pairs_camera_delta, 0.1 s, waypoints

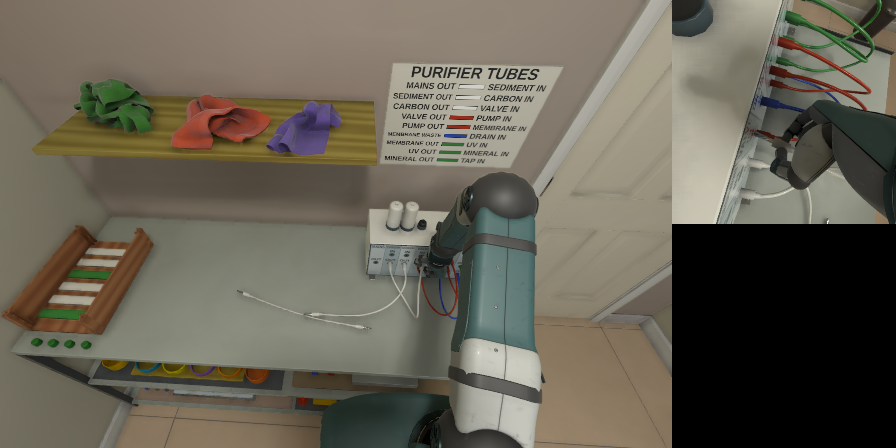R 284 150 1029, -49 17 86, 72 63 28, 1, tips 17 34 106, 19 55 108, 6 44 63. Base. Head 2 48. Camera 1794, 0 -67 -74

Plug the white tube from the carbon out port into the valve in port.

position x=+0 y=-3 z=+2 rotation rx=+0.4 ry=-0.5 rz=-0.6 grip=-1 thumb thumb_x=+3 thumb_y=+20 thumb_z=-13 index index_x=+5 index_y=-22 index_z=-17 middle middle_x=+0 middle_y=+0 middle_z=+0 | base forward=+0 left=+0 turn_left=+0.0 | head pan=-0.2 tilt=-0.1
